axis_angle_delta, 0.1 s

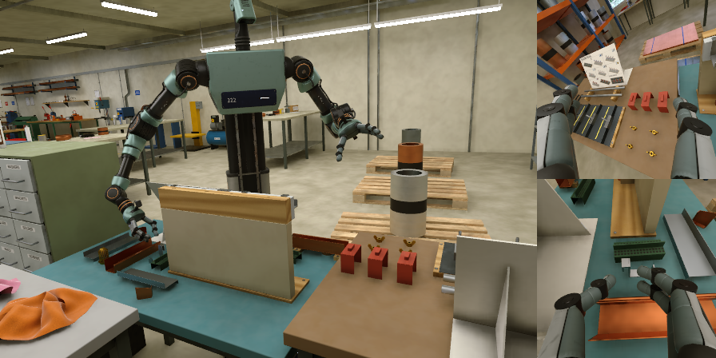R 190 -455 87, 52 57 -64, 75 -66 2, 29, tips 0 -23 146, 12 23 147, -12 22 147. L 535 286 427, 91 -14 -39, -34 -78 -52, 126, tips 0 75 145, 12 -74 147, -12 -74 147. Base. Camera 1632 -235 614, -96 19 -23, 20 98 -6

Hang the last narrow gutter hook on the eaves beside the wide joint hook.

right position: 0.1 -0.2 0.1; rotation: -0.40 0.90 -0.14 1.8; gripper: 2.8; thumb: 0.0 0.1 -0.1; index: 0.0 -0.1 -0.1; middle: 0.0 -0.1 -0.1
left position: 0.0 0.0 0.0; rotation: -0.97 0.24 -0.06 0.1
base: 0.0 0.0 0.0
